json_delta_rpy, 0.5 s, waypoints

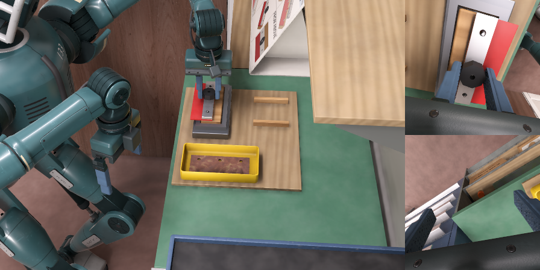R 392 -141 162, 0 0 -100, 0 100 0, 110. L 418 234 78, 0 0 -100, -93 -36 0, 32. Base. Camera 895 -820 1049, -31 65 -69, 91 41 -2

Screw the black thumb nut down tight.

{"right": {"position": {"x": -0.1, "y": 0.0, "z": 0.2}}, "left": {"position": {"x": 0.3, "y": 0.3, "z": 0.0}, "rotation": {"roll": -0.1, "pitch": -0.2, "yaw": -68.2}, "grip": 0.00}, "base": {"forward": -0.1, "left": 0.1, "turn_left": 0.0}}
